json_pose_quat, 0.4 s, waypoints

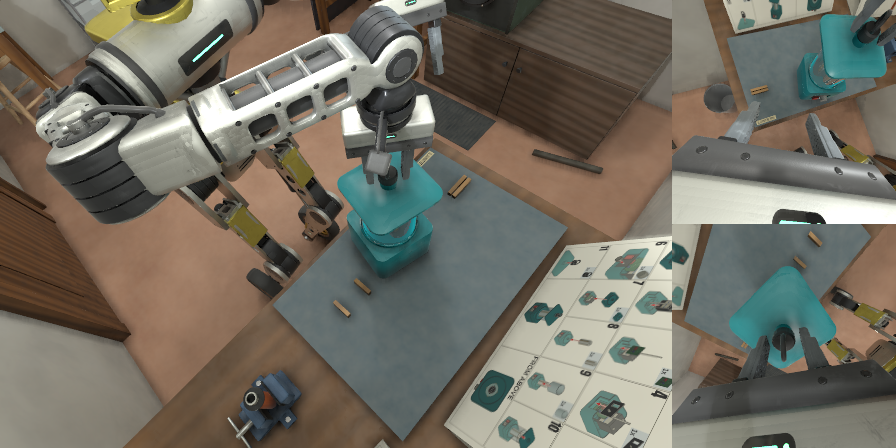R 474 -18 263, 0 0 -100, -77 -63 0, 43. L 413 182 270, 45 -36 -82, -62 -78 0, 65. Base. Camera 648 -292 707, -37 32 -87, 81 57 -14
{"right": {"position": [0.474, -0.018, 0.263], "rotation": [0.001, -0.904, 0.429, 0.000], "gripper": 0.043}, "left": {"position": [0.413, 0.182, 0.270], "rotation": [0.098, 0.900, -0.316, 0.283], "gripper": 0.065}, "base": [0.000, 0.000, 0.000]}

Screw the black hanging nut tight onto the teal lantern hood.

{"right": {"position": [0.475, -0.019, 0.263], "rotation": [0.002, -0.994, 0.111, 0.000], "gripper": 0.003}}
